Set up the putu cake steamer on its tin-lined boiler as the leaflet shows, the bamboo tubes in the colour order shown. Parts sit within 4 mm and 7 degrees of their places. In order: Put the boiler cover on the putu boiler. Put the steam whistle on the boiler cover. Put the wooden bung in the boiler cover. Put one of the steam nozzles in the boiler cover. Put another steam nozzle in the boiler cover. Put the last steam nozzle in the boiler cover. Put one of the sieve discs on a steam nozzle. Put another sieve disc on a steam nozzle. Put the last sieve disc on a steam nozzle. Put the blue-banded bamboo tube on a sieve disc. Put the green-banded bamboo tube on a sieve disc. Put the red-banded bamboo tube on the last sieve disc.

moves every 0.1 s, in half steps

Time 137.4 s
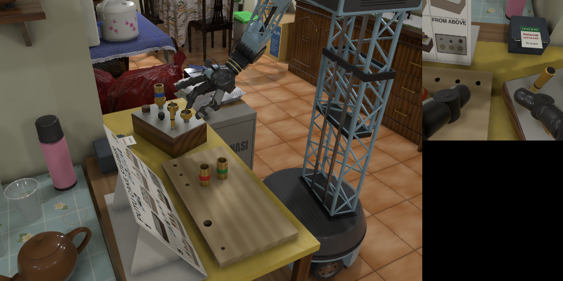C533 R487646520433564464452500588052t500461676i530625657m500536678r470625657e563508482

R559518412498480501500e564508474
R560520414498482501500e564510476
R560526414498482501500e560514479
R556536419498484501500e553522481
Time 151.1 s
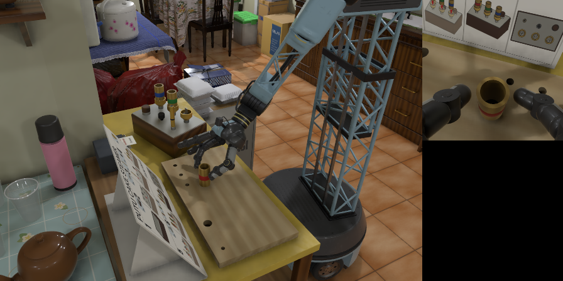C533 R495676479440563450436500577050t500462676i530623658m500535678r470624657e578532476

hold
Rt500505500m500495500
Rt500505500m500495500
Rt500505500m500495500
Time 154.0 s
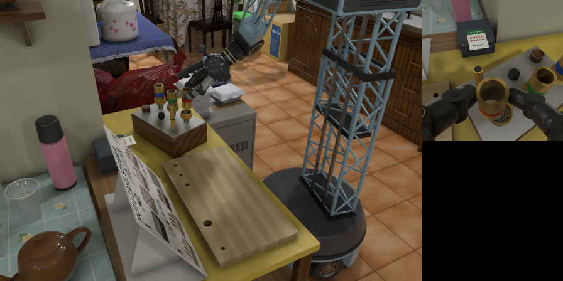C533 R478641546423563486482501598031t500471676i530598675m500526678r470595676e553505487

R492528534
R497528514501502502500
R501518504
R500506500500502500500
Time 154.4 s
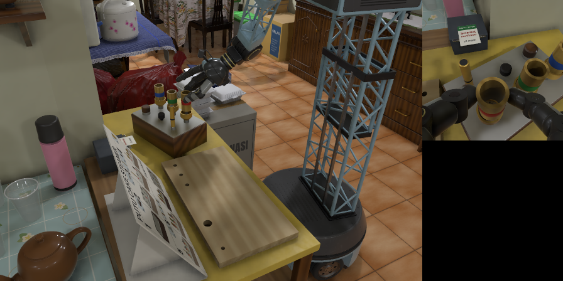C533 R478645549423562487484500599031t500471676i530598675m500526678r470595676e549512488

hold
hold
R499504498
R498508497
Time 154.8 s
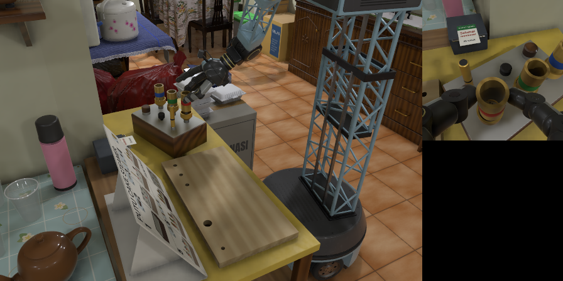C533 R477646549423562488484500599031t500471676i530598675m500526678r470595676e549512488

R499508498
R500506500
R500506500
R500508500
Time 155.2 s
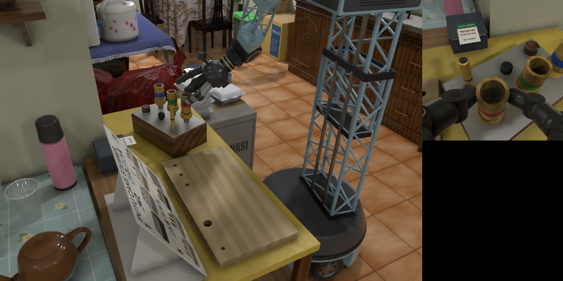C533 R477647549423562488484500599031t500471676i530598675m500526678r470595676e549513488

R500510500e502514499
R500512500e503518498
R500512500
R500512500
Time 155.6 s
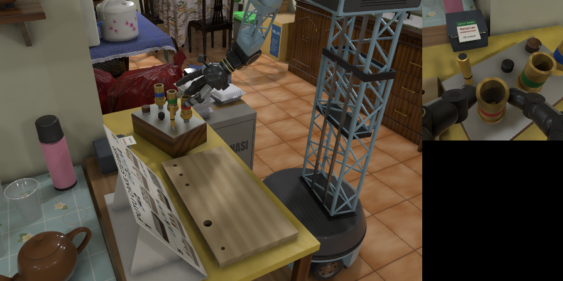C533 R477650549423562488484500599031t500471676i530598675m500526678r470595676e549516488

hold
hold
hold
Rt500504499m500494499
Rt500501500m500499500
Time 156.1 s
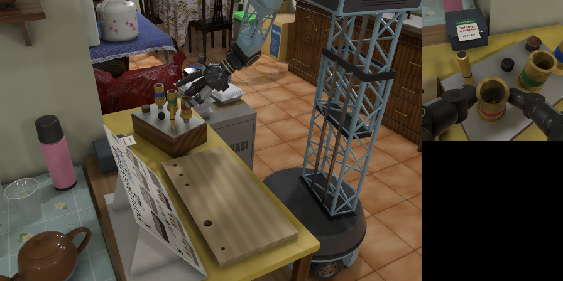C533 R477651549423562488484500599032t500471676i530598675m500526678r470595676e549517488

Rt500499500m500501500
hold
Rt500499500
Rt500498500m500501500
Rt500495500i500502499m500505500r500502499
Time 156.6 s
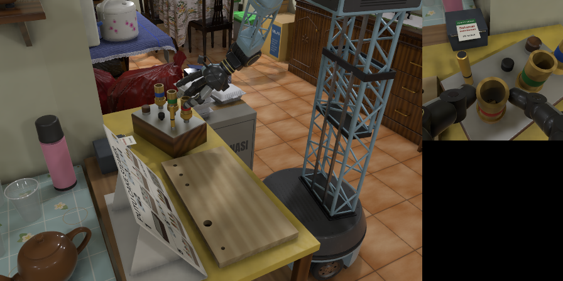C533 R477651549423562488484500599036t500469676i530598675m500528678r470595676e549517488

Rt500493500i500514492m500507500r500515492
Rt500495500i500516490m500505500r500517491
Ri500515490r500516490
Ri500513490r500515490
